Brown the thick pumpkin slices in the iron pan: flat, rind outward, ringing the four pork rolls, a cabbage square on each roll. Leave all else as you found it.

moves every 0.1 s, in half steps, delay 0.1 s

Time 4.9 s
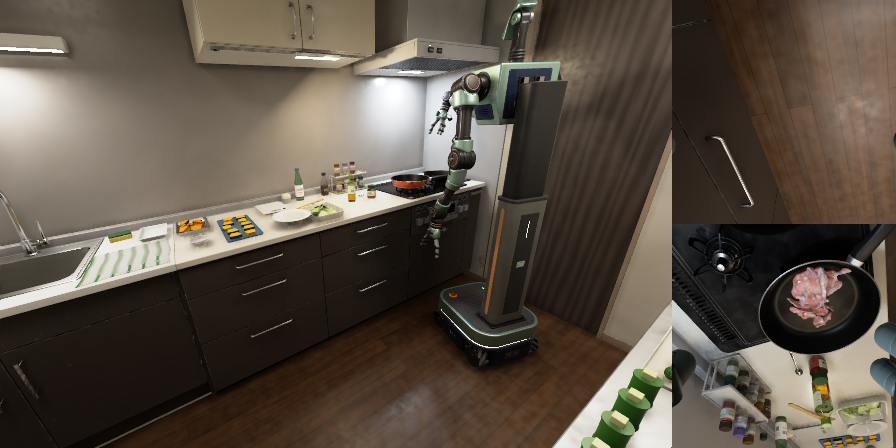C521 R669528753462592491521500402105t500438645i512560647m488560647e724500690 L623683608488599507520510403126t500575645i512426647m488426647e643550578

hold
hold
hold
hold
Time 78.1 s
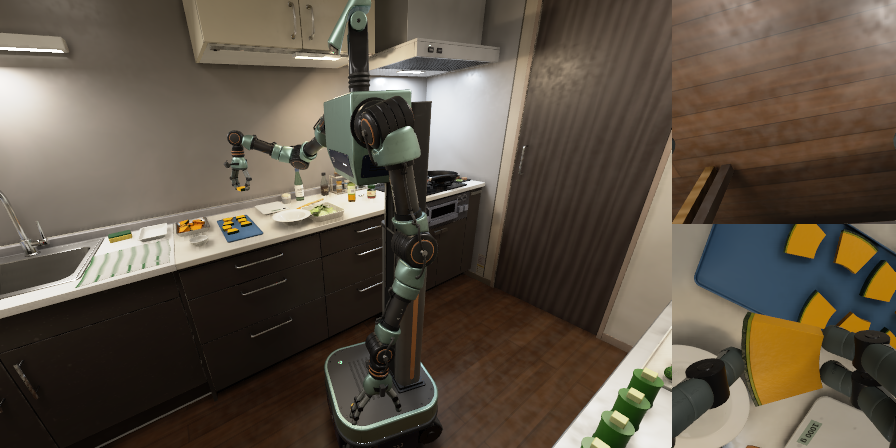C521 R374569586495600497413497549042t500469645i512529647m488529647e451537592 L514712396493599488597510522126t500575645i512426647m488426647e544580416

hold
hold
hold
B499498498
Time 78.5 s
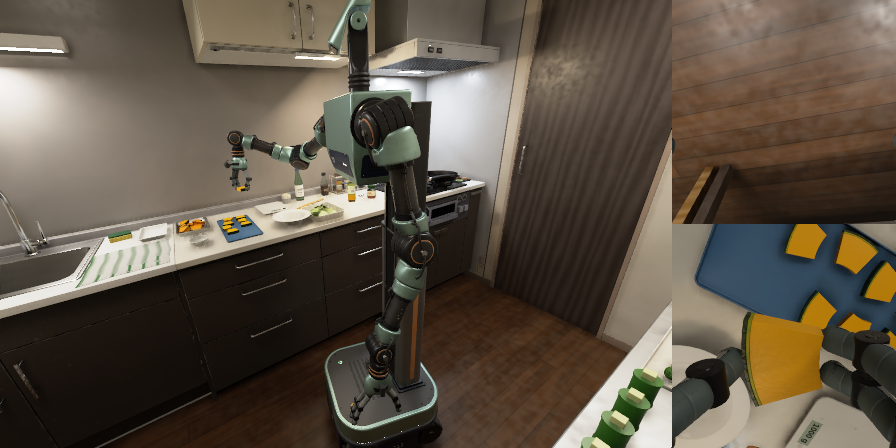C521 R374569586495600497413497549042t500469645i512529647m488529647e451538592 L514712396493599488597510522126t500575645i512426647m488426647e544580416

B495494492
B490488485
B485483478
B481477472
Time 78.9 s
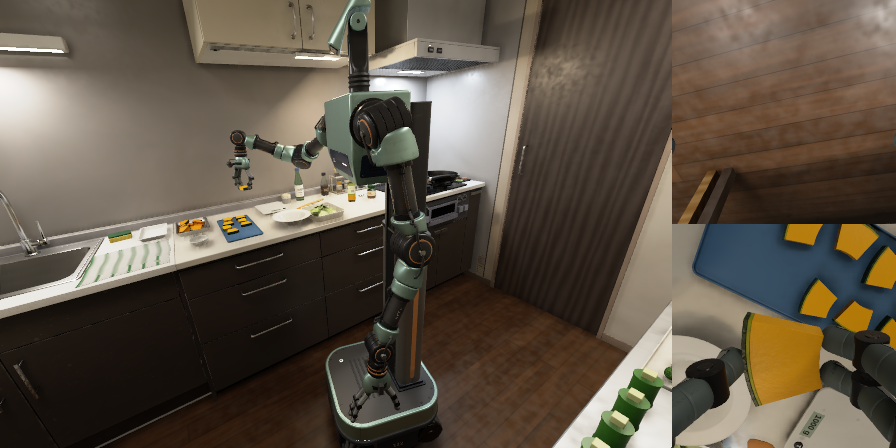C521 R377569591495600498414497551042t500469645i512529647m488529647e455537597 L513713399493599489598509520126t500575645i512426647m488426647e543580419

B477473465
B472468459
B468464453
B465460449
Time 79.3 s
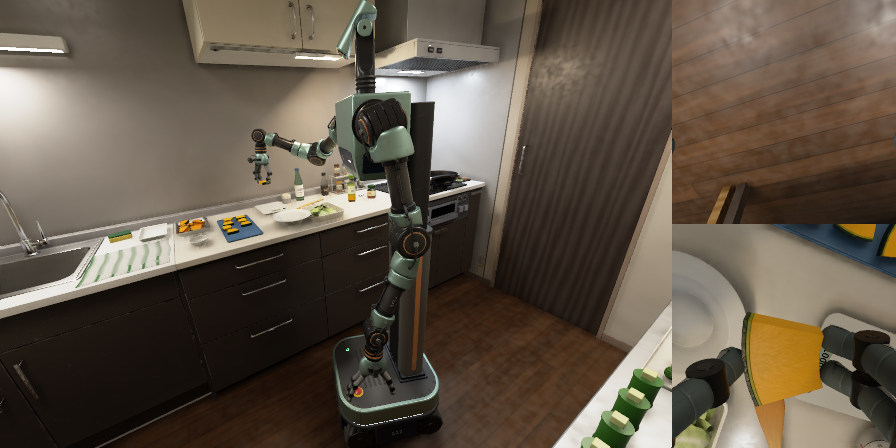C521 R396569621495600498420497560042t500469645i512529647m488529647e475537617 L512712415492599489599509510126t500575645i512426647m488426647e544580431

B463458445
B459455440
B457453437
B454449433
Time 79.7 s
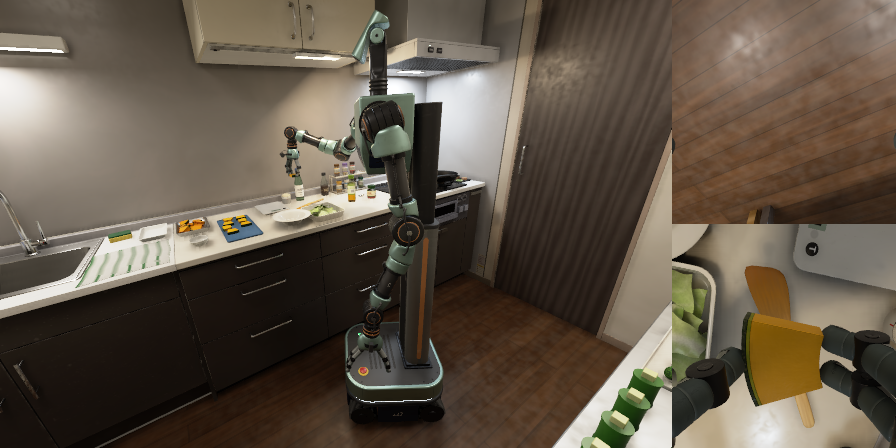C521 R434569663494600499431497572042t500469645i512529647m488529647e510537646 L513712441490599491599509493126t500575645i512426647m488426647e547580451

B452448431
B452448430
B452448431
B452447430
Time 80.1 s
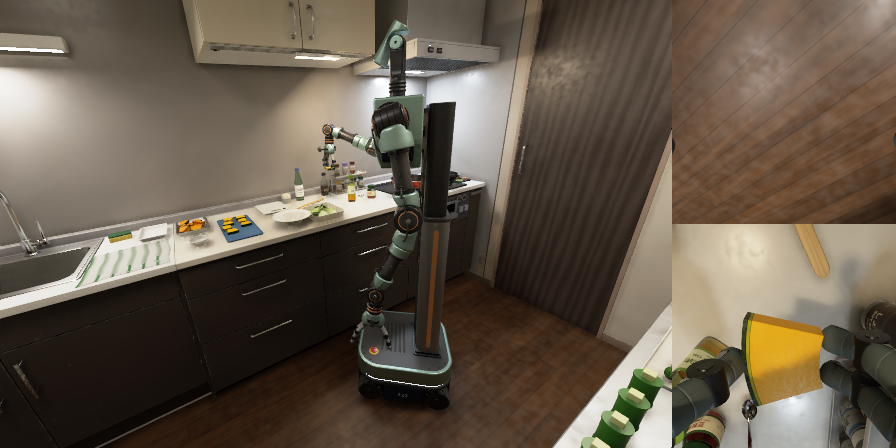C521 R489569705494600500447497585042t500469645i512529647m488529647e560537673 L520712471488599493596509472126t500575645i512426647m488426647e555580474

B453449432
B453450432
B456452436
B458454439
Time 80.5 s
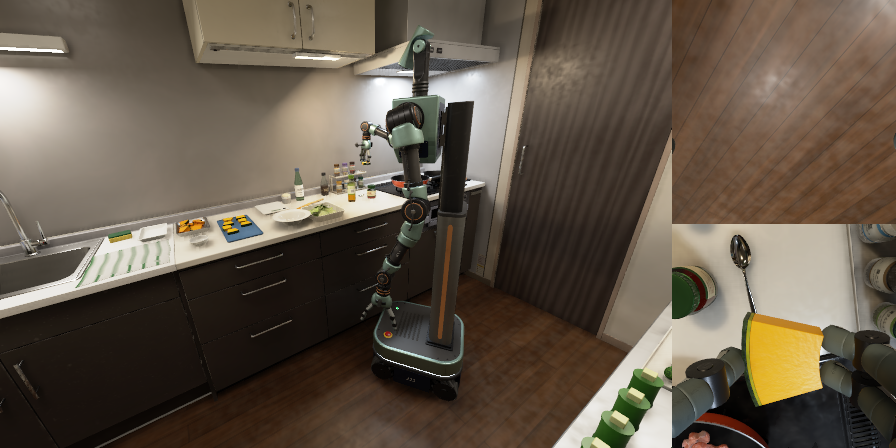C521 R552569735494600501466497594042t500469645i512529647m488529647e615537688 L533712500487599496588509453126t500575645i512426647m488426647e568580495

B461457443
R500496496 B465460448
B468463452
B471467456
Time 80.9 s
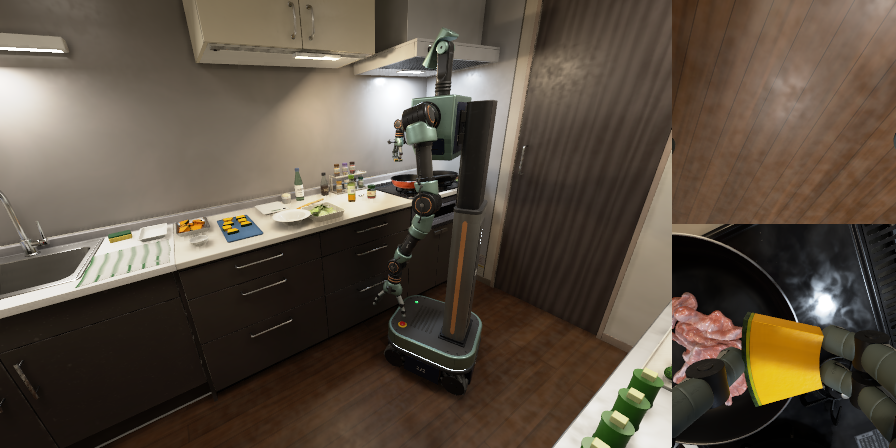C521 R609569749494600502484497599042t500469645i512529647m488529647e662538692 L549712521486599498578510438126t500575645i512426647m488426647e583580511

B476472463
B481477470
B485482477
B489487484
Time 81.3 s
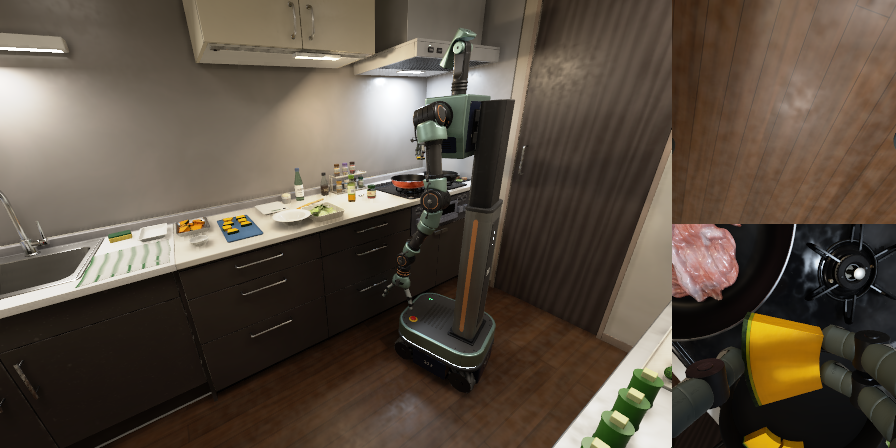C521 R649569753495600503495497600042t500469645i512529647m488529647e694537690 L561712534486599500570510429126t500575645i512426647m488426647e594580519

B493492490
hold
hold
hold
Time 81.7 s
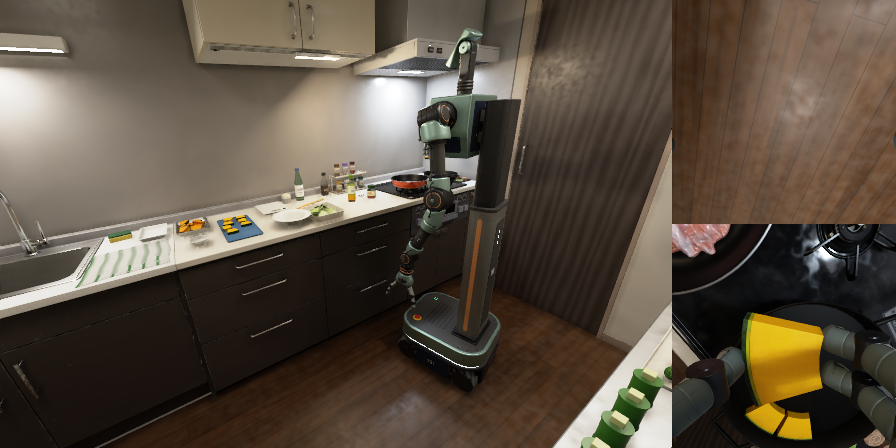C521 R660569753495600503499497600042t500469645i512529647m488529647e703537689 L565712537486599500568510427126t500575645i512426647m488426647e597580521

hold
hold
hold
hold
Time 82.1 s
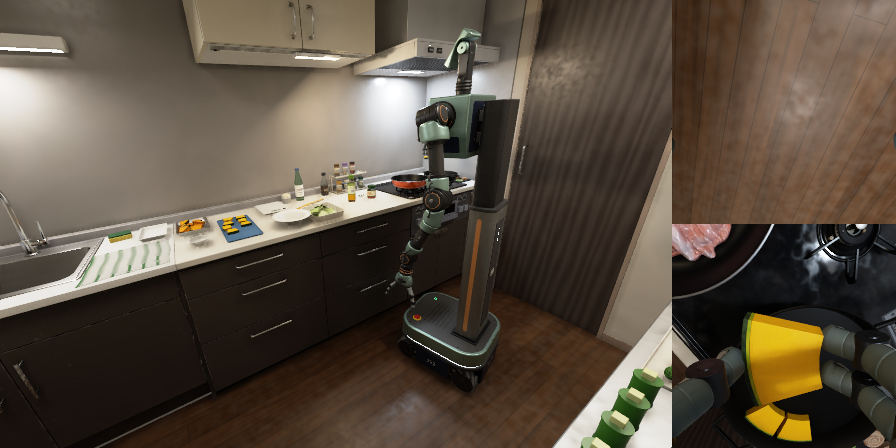C521 R659569753495600503499497600042t500469645i512529647m488529647e703537689 L565712537486599500568509427126t500575645i512426647m488426647e597580521

hold
hold
hold
hold
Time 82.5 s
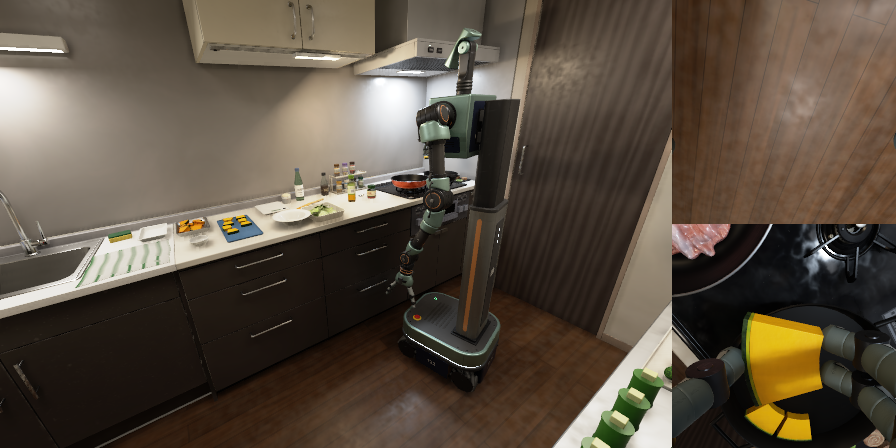C521 R659569753495600503499497600042t500469645i512529647m488529647e703537689 L565712537486599500568510427126t500575645i512426647m488426647e597580521

hold
hold
R517510497498496499500
R537528495494492495500
